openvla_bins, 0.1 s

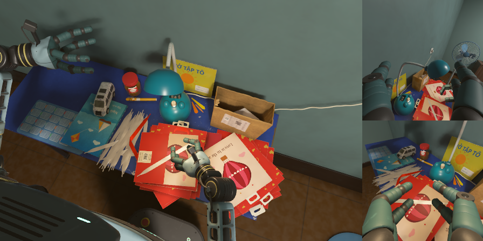R 3 98 841, -47 -41 78, 82 -54 21, 36, tips 19 -26 131, 19 26 131, -19 26 131, -19 -26 131. L -249 -191 656, 99 -13 11, 17 78 -61, 112, tips 19 66 131, 19 -66 131, -19 -66 131, -19 66 131. Camera 987, -3 -44 -90

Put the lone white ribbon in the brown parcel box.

118 132 142 125 130 130 82 128 128 128 128 128 128 128 128 128 128 128 128 128 128 128 128 128 128 255 128 128 128 128 128 128 128 128 128 128 128 128
